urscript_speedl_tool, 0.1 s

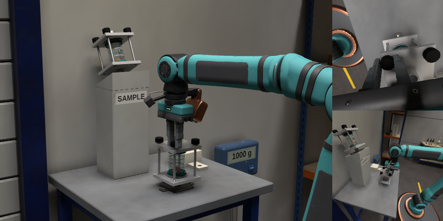R 28 368 1370, 0 100 0, -63 0 78, 25. Camera 529, 0 19 98, 100 -1 0

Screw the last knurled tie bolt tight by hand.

speedl(in_tool([-0.001, 0.005, 0.000, 0.00, 0.00, 2.01]), a=5)
rq_move(255)
